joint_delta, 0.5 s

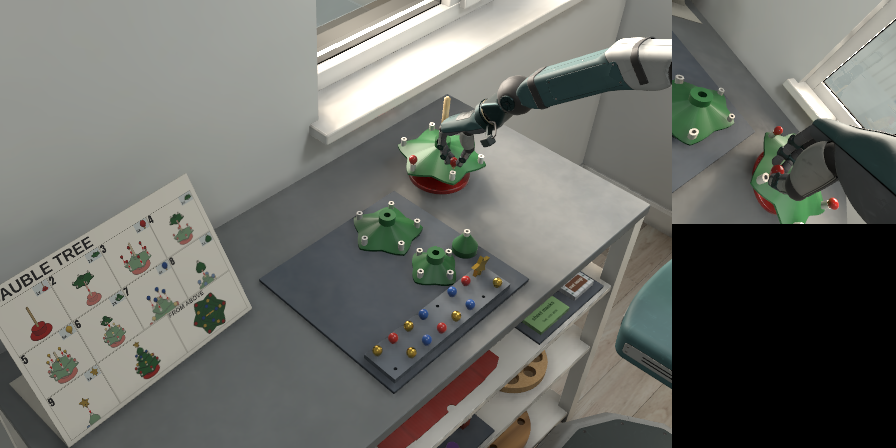R joints -4 20 107 16 -3, 626 54 119, 0 -3 -100, 99 12 0, 9, tips 15 35 124, 23 59 125, 7 59 125. Torso joints 585. Camera -146 1190 1195, 52 -52 -68, -71 -71 0

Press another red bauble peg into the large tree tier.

R501510505484499491t501519493i498490497m499491496
